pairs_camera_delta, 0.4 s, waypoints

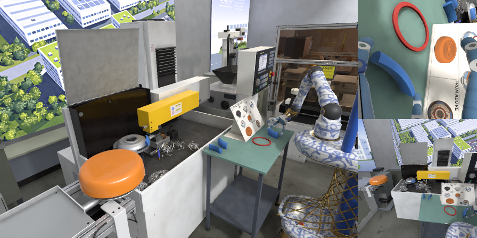R 750 77 1739, -77 64 -6, -57 -64 51, 142, tips 0 -82 147, 70 41 147, -71 41 147. Base. Camera 947, -4 -93 -38

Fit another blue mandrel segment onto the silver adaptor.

position x=-15 y=+22 z=+2 rotation rx=+0.1 ry=+0.2 rz=-0.1 thumb thumb_x=+0 thumb_y=+1 thumb_z=+0 index index_x=+0 index_y=-1 index_z=+0 middle middle_x=+0 middle_y=+0 middle_z=+0 | base forward=+0 left=+0 turn_left=+0.0
